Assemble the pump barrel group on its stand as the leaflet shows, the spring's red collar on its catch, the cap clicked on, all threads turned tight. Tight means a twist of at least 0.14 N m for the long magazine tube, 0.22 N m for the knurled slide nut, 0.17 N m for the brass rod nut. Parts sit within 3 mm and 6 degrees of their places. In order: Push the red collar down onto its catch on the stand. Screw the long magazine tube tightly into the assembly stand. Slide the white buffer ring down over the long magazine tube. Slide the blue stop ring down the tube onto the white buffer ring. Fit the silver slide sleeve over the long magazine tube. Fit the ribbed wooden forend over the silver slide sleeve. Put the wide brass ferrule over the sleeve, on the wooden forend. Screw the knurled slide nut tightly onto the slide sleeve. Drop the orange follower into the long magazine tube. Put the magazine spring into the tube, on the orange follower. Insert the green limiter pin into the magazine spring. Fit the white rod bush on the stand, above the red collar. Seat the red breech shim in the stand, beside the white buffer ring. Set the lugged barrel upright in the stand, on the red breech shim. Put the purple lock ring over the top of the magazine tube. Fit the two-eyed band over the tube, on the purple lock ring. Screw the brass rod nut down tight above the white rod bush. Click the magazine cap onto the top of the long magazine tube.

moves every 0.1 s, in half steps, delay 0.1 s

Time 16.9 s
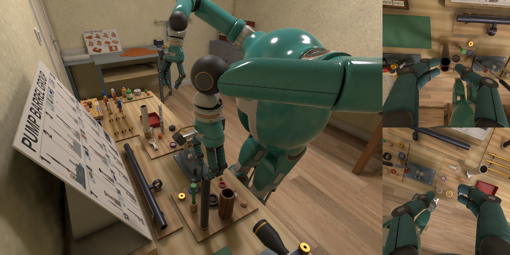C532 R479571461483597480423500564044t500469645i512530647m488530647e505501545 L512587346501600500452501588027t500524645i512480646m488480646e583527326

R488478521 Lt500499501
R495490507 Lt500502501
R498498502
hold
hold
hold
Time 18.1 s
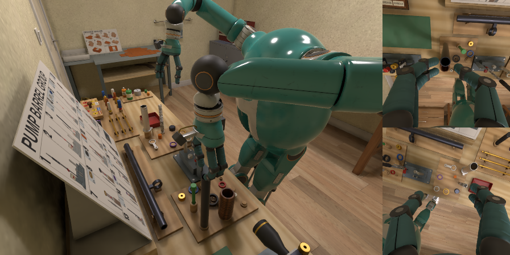C532 R478568464484597481425500566114t500434648i512565649m488565649e507501547 L512587346501600500452501588028t500524645i512478646m488478646e583527326

Rt500491497
Rt500494498
hold
Rt500499500 L500508500
L500524500
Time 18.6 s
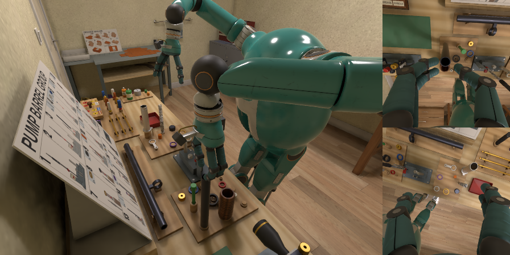C532 R478568464484597481425500566126t500424645i512574647m488574647e507501547 L512587346501600500452501588028t500524645i512478646m488478646e583527326

L500534500498498500500
L500532500
L500524500
hold
hold
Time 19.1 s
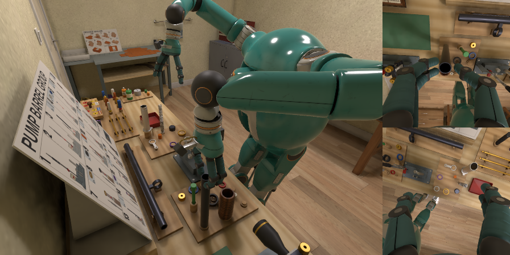C532 R478568464484597481425500566126t500425646i512574647m488574647e507501547 L512594346501600499451501587028t500524645i512478646m488478646e582529325

Lt500496500i500504500m500504500
Lt500495500i500505500m500505500
Lt500495500
Lt500495500i500505500m500505500
Lt500497499i500502499m500502499
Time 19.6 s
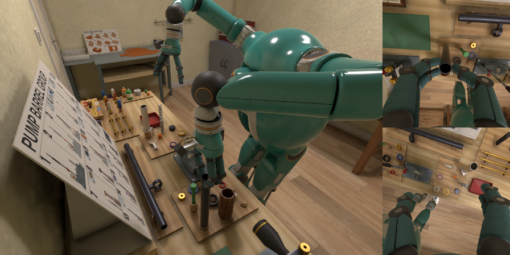C532 R478568464484597481425500566126t500425646i512574647m488574647e507501547 L512594346501600499451501587019t500519646i512482647m488483647e582529325

Lt500490496i500508497m500508497
Lt500482492i500514495m500513495
Lt500480491i500516494m500515494
Lt500480491i500516494m500515494
hold
hold
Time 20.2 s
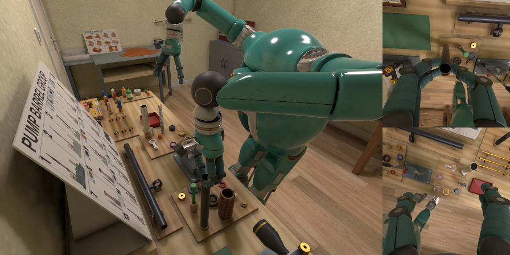C532 R478568464484597481425500566126t500425646i512574647m488574647e507501547 L512594346501600499451501587015t500516645i512484646m488485646e582529325

Rt500508500i500492500m500492500 L500474500i500516494
Rt500512500i500488500m500488500 L500450502
Ri500489500m500489500 L498436502e499474506
Rt500509499i500490499m500490499 L496436503e493476508
Rt500507500i500489500m500489500 L490442502
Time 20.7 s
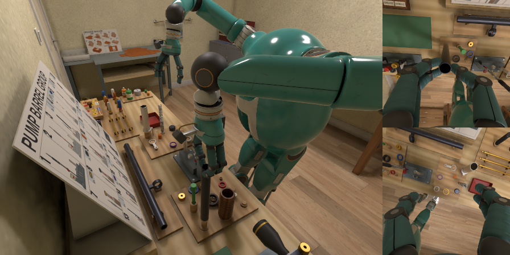C532 R478568464483597481425500566106t500437646i512561647m488561647e507500547 L512582346501600499451501587015t500516645i512484646m488485646e582524326

Rt500506500i500489500m500489500 L483454506500500498500
Rt500506500i500488500m500488500 L469464509
Rt500507499i500489497m500489497 L454468516
Rt500507500i500489493m500489493 L444478526
Rt500508500i500487487m500487487 L438486537
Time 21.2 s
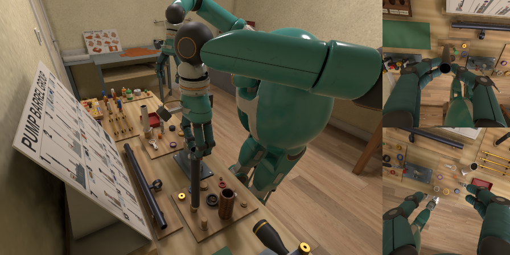C532 R478568464484597481425500566077t500448646i512542644m488542644e507500547 L502573350502600499451502587015t500516645i512484646m488485646e571524330

Rt500508498i500488487m500488487 L441490549
Rt500509494i500496493m500496493 L446492562
Rt500509491i500497496m500497496 L459494576
Rt500510488i500499498m500499498 L472494583
R500500500t500510493i500499499m500499499 L484496589
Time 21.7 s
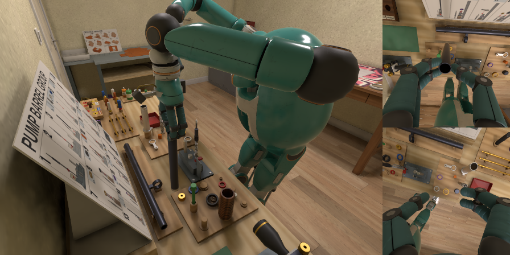C532 R478568464484597481425500566052t500462637i512531631m488531631e507500547 L489571368502600498451502587015t500516645i512484646m488485646e554524338

Rt500508501i500496498m500496498 L495496591
Rt500499501i500500499m500500499 L505498591e468490525
Rt500500496 L513500591e471490527
Rt500500495i500499500m500499500 L518502588e473494526
Rt500504498i500495499m500495499 L522498587e475492526
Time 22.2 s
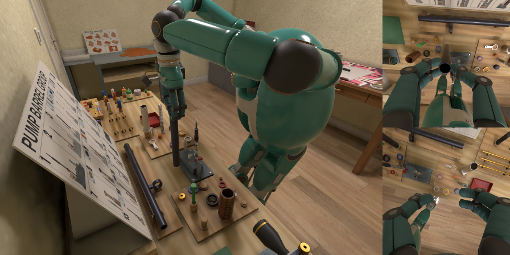C532 R478568464483597481425500566045t500468632i512530630m488530630e507500547 L490571392501600498451502587015t500516645i512484646m488485646e545523345

Rt500500498i500500501m500500501 L528508584502502500500e473498526
Rt500500498 L529512580e475500526
Ri500503501m500503501 L529514570
L529524559
L523530542
